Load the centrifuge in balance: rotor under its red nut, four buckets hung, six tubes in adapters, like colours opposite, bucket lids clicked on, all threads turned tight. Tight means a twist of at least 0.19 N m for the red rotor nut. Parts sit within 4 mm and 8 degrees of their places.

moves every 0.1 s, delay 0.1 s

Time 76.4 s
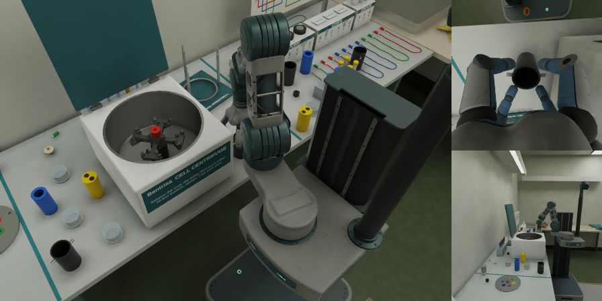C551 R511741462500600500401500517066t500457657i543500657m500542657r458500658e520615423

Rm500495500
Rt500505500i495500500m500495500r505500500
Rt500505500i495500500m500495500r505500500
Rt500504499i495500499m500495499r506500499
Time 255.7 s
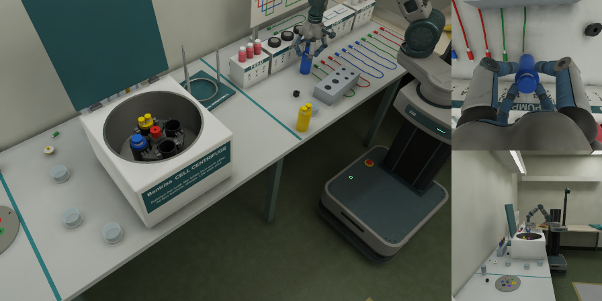C551 R588740583500600500400500506047t500468657i533500658m500535657r466500658e637629554

Rt500499500i498500499m500499500r501500500
Rt500506498i490500496m500491497r509500496
Rt500512496i481500492m500483493r518500492
Rt500515494i476500489m500477490r523500489
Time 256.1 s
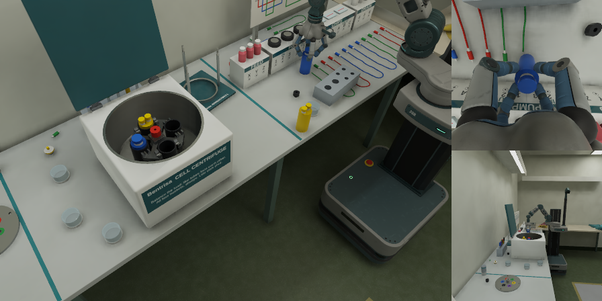C551 R588740583500600500400500506046t500468657i532500658m500533658r468500658e637629554

R500497500r522500490
R500485500
R500471499t500512495
R499459498
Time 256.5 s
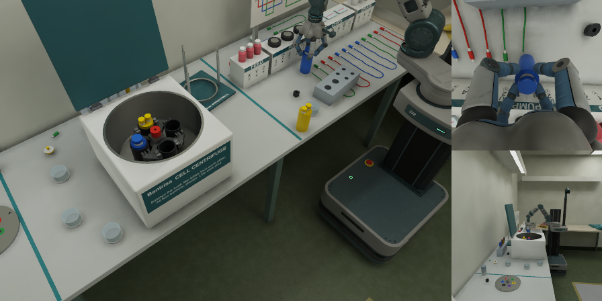C551 R588737583500600500400500506042t500470656i530500657m500531657r469500657e638628553

R497452496
R493451489500501500500
R491452483
R489454479
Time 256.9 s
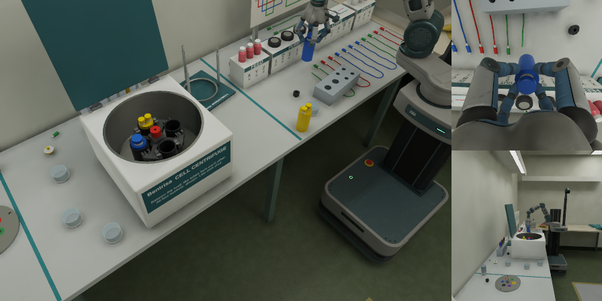C551 R587718581500600500400500506042t500470656i530500657m500531657r469500657e644622548

R488456478500501500500
R486457476e502495488
R486456474
R486456474499501499500
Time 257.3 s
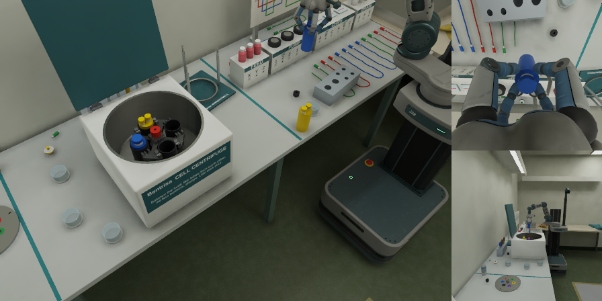C551 R581697570499600501400499508042t500470656i530500657m500531657r469500657e646618539

R485457473
R486460475500501500500
R489467479
R492482486
